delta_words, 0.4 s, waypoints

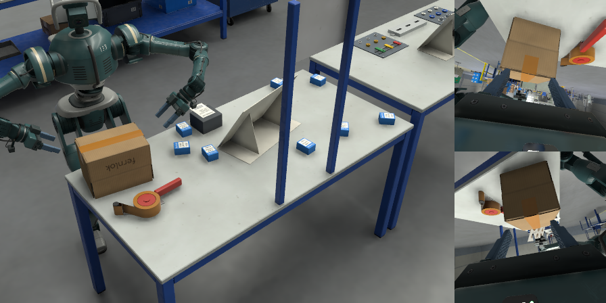R -683 1210 1653, 70 62 35, -45 0 89, 80. L -283 1240 1867, -70 61 -36, 46 0 -89, 80. Base. Camera 1468, 0 60 80, 100 1 0

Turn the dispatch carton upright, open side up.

R right 2 down 48 away 2 tipaway 0 L right 0 B500500500
